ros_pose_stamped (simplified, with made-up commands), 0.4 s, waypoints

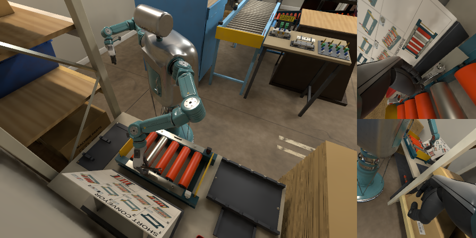R 288 -380 195, 0 0 -100, 31 95 0, 9, tips 17 30 106, 18 64 107, 7 44 75. L 448 510 109, -27 20 -94, -71 -71 5, 9, tips 15 -34 125, 21 -57 125, 5 -59 125. Base. Camera 518 920 941, -35 -55 -76, -85 53 1
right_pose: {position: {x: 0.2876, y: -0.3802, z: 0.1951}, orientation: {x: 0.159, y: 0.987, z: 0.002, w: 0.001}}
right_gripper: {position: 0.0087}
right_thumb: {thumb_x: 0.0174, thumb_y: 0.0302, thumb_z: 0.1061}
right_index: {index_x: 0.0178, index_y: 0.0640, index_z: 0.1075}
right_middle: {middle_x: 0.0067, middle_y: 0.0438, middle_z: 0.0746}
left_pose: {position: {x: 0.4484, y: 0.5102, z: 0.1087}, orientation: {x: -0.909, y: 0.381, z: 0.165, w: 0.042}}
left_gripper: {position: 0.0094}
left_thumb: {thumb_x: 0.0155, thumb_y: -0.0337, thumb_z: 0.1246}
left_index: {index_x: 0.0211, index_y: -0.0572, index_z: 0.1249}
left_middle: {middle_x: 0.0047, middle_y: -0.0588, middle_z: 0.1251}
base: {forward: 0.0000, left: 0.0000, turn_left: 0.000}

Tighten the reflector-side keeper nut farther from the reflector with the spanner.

right_pose: {position: {x: 0.2880, y: -0.3802, z: 0.1961}, orientation: {x: 0.161, y: 0.987, z: 0.000, w: 0.000}}
right_gripper: {position: 0.0078}
right_thumb: {thumb_x: 0.0182, thumb_y: 0.0311, thumb_z: 0.1053}
right_index: {index_x: 0.0182, index_y: 0.0630, index_z: 0.1074}
right_middle: {middle_x: 0.0067, middle_y: 0.0439, middle_z: 0.0747}
left_pose: {position: {x: 0.4584, y: 0.5172, z: 0.1086}, orientation: {x: -0.870, y: 0.463, z: 0.162, w: 0.057}}
left_gripper: {position: 0.0000}
left_thumb: {thumb_x: 0.0172, thumb_y: -0.0455, thumb_z: 0.1211}
left_index: {index_x: 0.0202, index_y: -0.0508, index_z: 0.1225}
left_middle: {middle_x: 0.0038, middle_y: -0.0562, middle_z: 0.1244}
base: {forward: -0.0001, left: 0.0000, turn_left: 0.000}
